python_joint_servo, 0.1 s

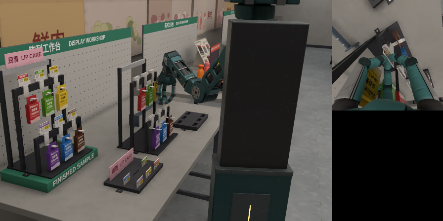R joints -35 35 84 -14 -77 -156, 547 298 194, 5 9 -100, -98 -17 -6, 1, tips 0 -8 152, 10 6 152, -6 4 152. Torso joints 803. Base. Camera -1119 249 700, 95 2 -32, 3 -100 3
arm.servo_j([-0.604, 0.602, 1.461, -0.244, -1.338, -2.719])
arm.gripper.move(0.001)
arm.move_thumb(0.000, -0.008, 0.152)
arm.move_index(0.010, 0.006, 0.152)
arm.move_middle(-0.006, 0.004, 0.152)
torso.move(0.803)
base.move(0.000, 0.000, 0.000)

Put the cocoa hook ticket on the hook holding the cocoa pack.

arm.servo_j([-0.604, 0.602, 1.459, -0.243, -1.336, -2.718])
arm.gripper.move(0.009)
arm.move_thumb(0.000, -0.015, 0.152)
arm.move_index(0.013, 0.007, 0.152)
arm.move_middle(-0.013, 0.007, 0.152)
